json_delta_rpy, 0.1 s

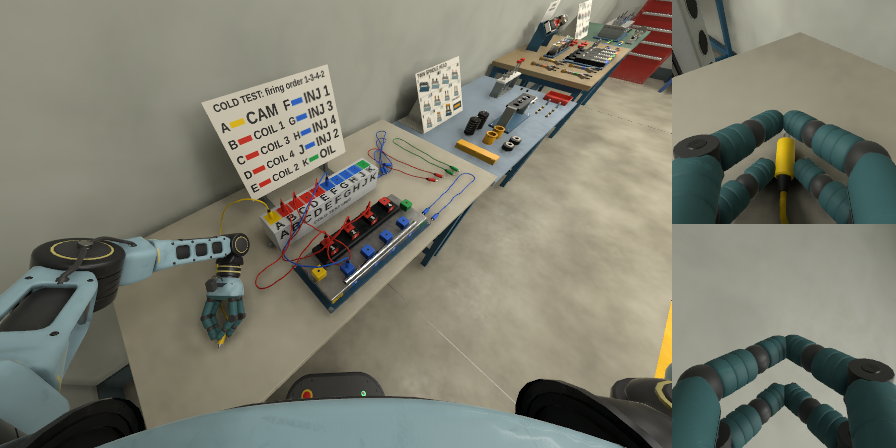R 395 -172 1544, 51 60 61, -1 -71 70, 0, tips 19 -3 129, 19 6 130, -19 5 130, -19 -5 130. L 269 282 847, -93 5 -38, 5 100 0, 0, tips 19 6 131, 19 -7 132, -19 -13 131, -19 14 132. Base. Head -2 52. Camera 128 -4 1459, 61 -2 -79, -4 -100 0

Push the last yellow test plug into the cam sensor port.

{"right": {"position": {"x": 0.2, "y": 0.5, "z": 0.0}}, "left": {"position": {"x": -0.2, "y": 1.0, "z": 7.0}, "thumb": {"thumb_x": 0.0, "thumb_y": -4.2, "thumb_z": -2.0}, "index": {"index_x": 0.0, "index_y": 6.2, "index_z": -3.8}, "middle": {"middle_x": 0.0, "middle_y": 6.3, "middle_z": -4.1}, "ring": {"ring_x": 0.0, "ring_y": -6.2, "ring_z": -3.2}}}
